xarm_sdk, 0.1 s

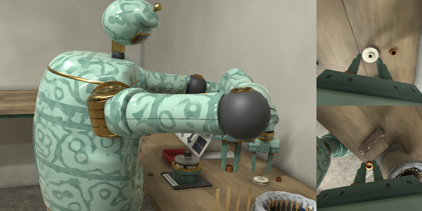R 367 -159 1068, 0 0 -100, 97 -25 0, 19. L 612 248 903, 0 0 -100, 98 -19 0, 45. Base. Camera 93 -1068 1412, 8 98 -20, 100 -8 5
right.set_servo_cartesian([367.3, -158.9, 1067.8, -179.9, -0.2, 75.5])
right.set_gripper_position(149)
left.set_servo_cartesian([612.3, 247.9, 903.3, 179.9, -0.3, 78.9])
left.set_gripper_position(346)
base.move(0.0, 0.0, 0.0)

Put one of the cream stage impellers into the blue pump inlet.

right.set_gripper_position(0)
left.set_servo_cartesian([614.0, 247.2, 896.7, 179.9, -0.3, 75.4])
